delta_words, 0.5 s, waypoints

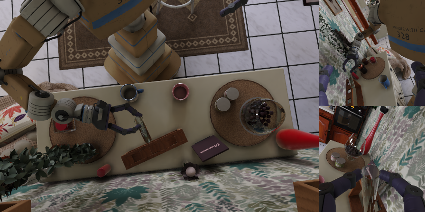R -79 751 26, 96 23 -14, -3 -40 -92, 23, tips 0 -22 145, 0 17 146. L 145 535 347, -92 29 -27, -14 41 90, 126, tips 0 75 146, 0 -74 147. Camera 1104, -1 99 10, 100 1 0

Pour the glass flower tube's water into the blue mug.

R left 25 down 47 away 47 tipnear 17 ccw 14 tipleft 3 close 14t500524490i500466482 L right 1 tipright 1
